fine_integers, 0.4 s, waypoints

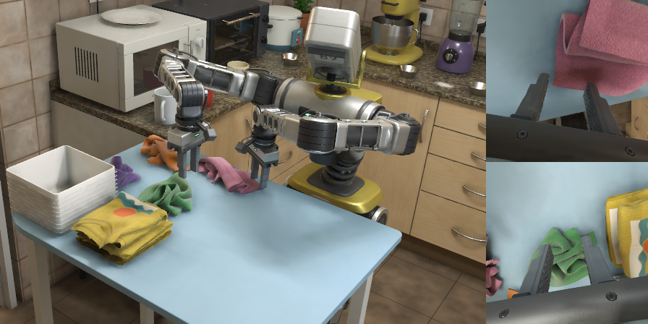R 451 -165 151, -1 0 -100, 100 4 -1, 36. L 178 -130 27, -3 -6 -100, -42 -91 6, 44. Base. Camera 1507 774 906, -72 -52 -46, -61 79 6
45057,-16498,15099,-21798,-22576,93,3587,17797,-13019,2738,30096,-6593,-228,4373,0,0,0

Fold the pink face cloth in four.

45055,-16504,15094,-21798,-22576,92,3587,17795,-13079,1712,30094,-6593,-223,4373,12,-1,0
